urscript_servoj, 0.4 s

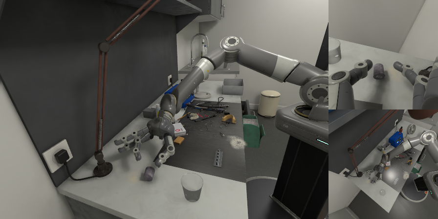R joints 71 65 55 95 27 42 -51, 726 -138 893, 65 67 -36, 75 -64 17, 50, tips 0 -38 176, 30 122 159, 0 36 178, -30 125 157. Torso joints 666. Camera 827 312 1285, -33 -85 -42, -92 39 -8
servoj([1.2409, 1.1321, 0.9530, 1.6551, 0.4778, 0.7367, -0.8831])
rq_move(171)
set_thumb([0.000, -0.038, 0.176])
set_index([0.030, 0.122, 0.159])
set_middle([0.000, 0.036, 0.178])
set_ring([-0.030, 0.125, 0.157])
set_torso([0.666])

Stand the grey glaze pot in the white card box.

servoj([1.2399, 1.1853, 0.9468, 1.6579, 0.4845, 0.6970, -0.9151])
rq_move(170)
set_index([0.030, 0.125, 0.157])
set_ring([-0.030, 0.124, 0.157])
